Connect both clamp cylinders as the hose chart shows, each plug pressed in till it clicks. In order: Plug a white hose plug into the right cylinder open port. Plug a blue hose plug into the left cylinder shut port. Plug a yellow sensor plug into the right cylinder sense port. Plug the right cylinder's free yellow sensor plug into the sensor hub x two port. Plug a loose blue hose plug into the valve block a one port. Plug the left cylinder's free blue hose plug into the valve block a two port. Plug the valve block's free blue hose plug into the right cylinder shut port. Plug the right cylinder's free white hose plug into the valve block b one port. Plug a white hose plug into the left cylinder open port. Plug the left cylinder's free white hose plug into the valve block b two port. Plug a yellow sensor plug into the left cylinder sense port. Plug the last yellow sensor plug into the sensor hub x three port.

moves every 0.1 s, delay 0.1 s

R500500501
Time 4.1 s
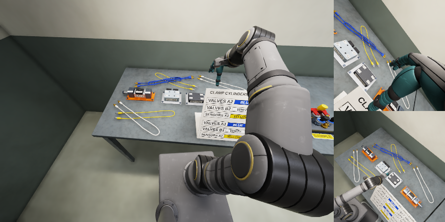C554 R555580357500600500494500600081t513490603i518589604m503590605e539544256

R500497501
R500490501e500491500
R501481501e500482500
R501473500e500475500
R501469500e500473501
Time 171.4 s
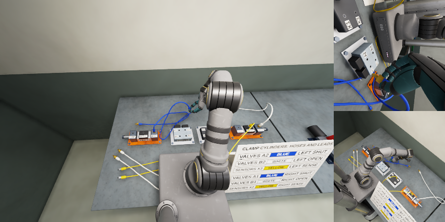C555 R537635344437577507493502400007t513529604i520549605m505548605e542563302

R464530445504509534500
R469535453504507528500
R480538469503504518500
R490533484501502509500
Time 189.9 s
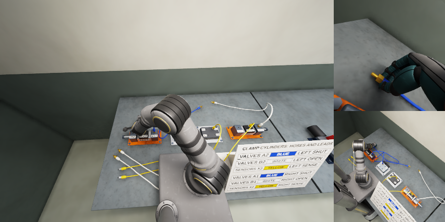C555 R454673342478597510504491600008t513528605i520548606m504549605e504566289

R512482511498510499500t501517494i498491497m500493497
R522483522497518498500
R532482532496527498500
R539480539495533497500i498491496
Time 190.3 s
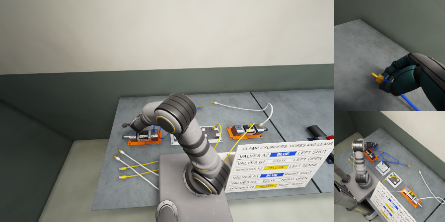C555 R456668344479597510510492599009t513527605i520549606m505549605e507563287

R543479542494536497500
R544479542493537497500t502519493i498490496m500492496
R545479542493537497500
R545478540493537497500t502517494i499491497
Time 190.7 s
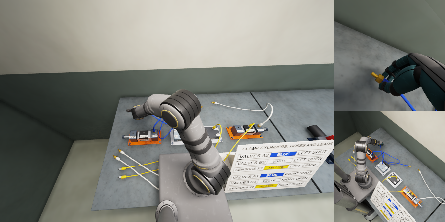C555 R470661358486598511549497587009t513528605i519549605m505549605e511563291

R545478536493537497500
R546477529493537497500
R547476520493537498500
R548475510492537498500t501520493i498489496m499491496
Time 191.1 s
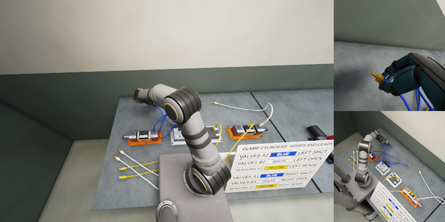C555 R482654369493599508577500564009t513528605i520549606m505549605e513567298

R549474501492537499500t501517494i498490496m500492496
R550474495492536500500t501518493
R550473491492536500500t502521492i498489495m500491495
R551473489491537500500t502523491i498488495m499490495
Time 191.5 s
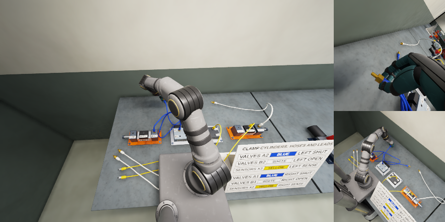C555 R498647372497600502596503527009t513527605i520549606m506549605e516568301

R551473488491537500500t502524490
R550474488490537500500
R549475486490536501500
R546478483489536503500
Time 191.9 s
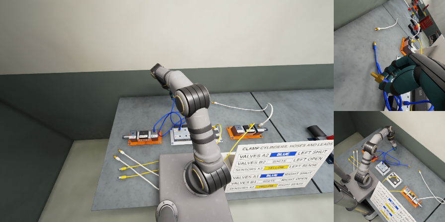C555 R516637367495600493598504480008t513528605i521548605m507549605e521568303

R541482479489535506500
R533487474488534509500
R526493469487532513500
R519498465486531516500
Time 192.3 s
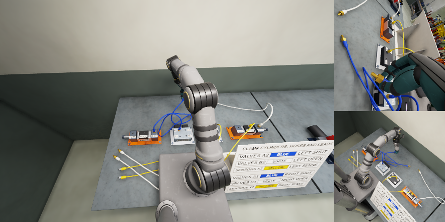C555 R529631361485598485582504443008t513528605i521548605m507549605e528567305

R515502461486530518500
R512504460486530520500t504524490m498489494
R511505459486529520500
R510507459487529521500e526489486
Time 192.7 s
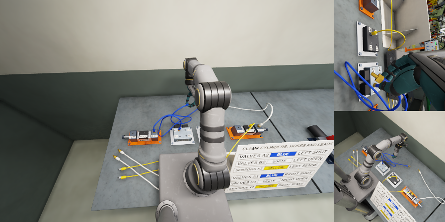C555 R534631349461590480557507418008t513528605i521548605m506549605e536564303

R508509460487528523500
R506512463488526525500
R503515467490523528500
R500519472492521530500
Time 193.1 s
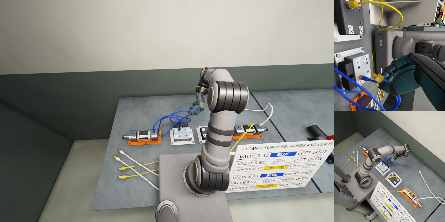C555 R535633336434574485527504404008t514528605i521548605m506549605e544561299

R498523477495518532500
R496526481496516534500
R494530483498515535500t503521492i497489496m499491495
R494534487499513529500t502519493i497490496m499492496
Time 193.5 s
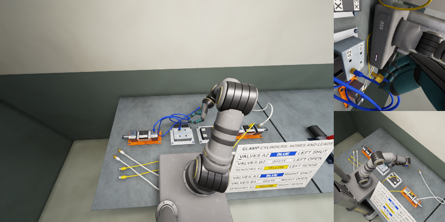C555 R534639328411546497504502400008t514528605i521548605m506549605e551563300

R496538491499509519500t503521492i497489496m499491496
R498534495500504510500t503523491i497488495m499490495
R499522498t503524490i497487495m499489495
hold
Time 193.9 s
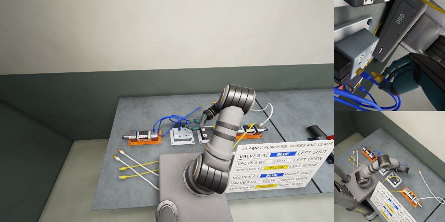C554 R531647329402521507493500400008t514528605i521549605m505548605e557571312

R500503500
Rt501517494i498490496m501493496
hold
hold
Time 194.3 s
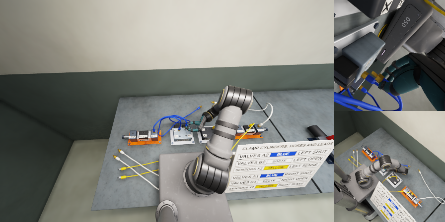C555 R532652325402520508492500400008t514528605i520549606m505548605e559575309

R500502500501500500500
R500505499502500500500
R500507499503500501500
R500508499
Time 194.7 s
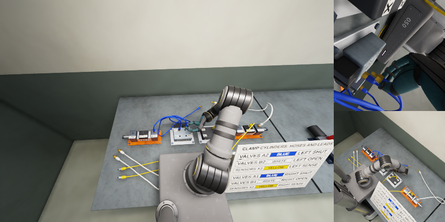C555 R532653325402520508492501400008t514527605i520549605m506548605e559575309

R500507500
R500507500
R500506500
R500506500
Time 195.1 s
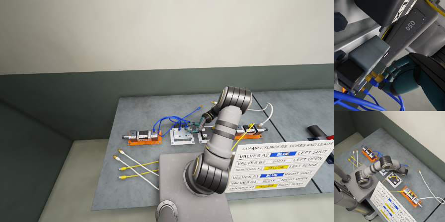C555 R532655325402519508492503400008t514527605i520549605m506548605e559576310

R500507500
R500507500
R500508500t501519493m499493497
R500508501t502521492i498489496
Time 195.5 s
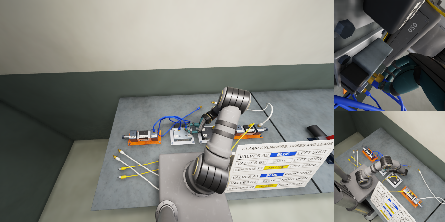C555 R532657324402519508492503400008t514527605i520548605m506548605e560578311

Rt503523491i497488495m499491496
Rt503524490m499490495
Rt504524490
R500502501
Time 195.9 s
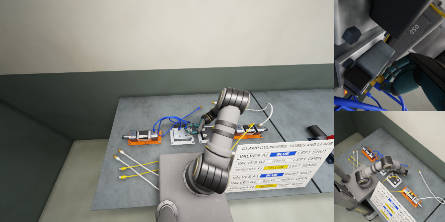C554 R531656329402518508493503400008t512528605i519548605m506548605e559577316

hold
hold
Rt503512496i500494498m499495498
Rt500499500i500499500m500499500
R500501500i500501500m500501500
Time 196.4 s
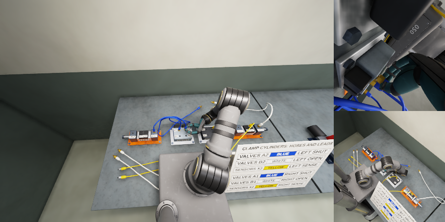C555 R532659325402518508492503400008t512528605i519548605m506548605e560579312

Rt500499500i499502500m500502500
Rt501499500i500502500m500503500
Rt501498500i500503500m500503500
Rt501497500i501504500m500505500
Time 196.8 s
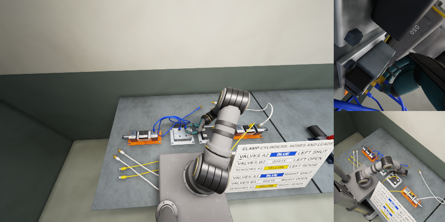C555 R532659324402519508492503400013t511525605i518551605m506550605e560579311

Rt501497500i501504500
Rt501499500m499503500
Rt501501500
hold
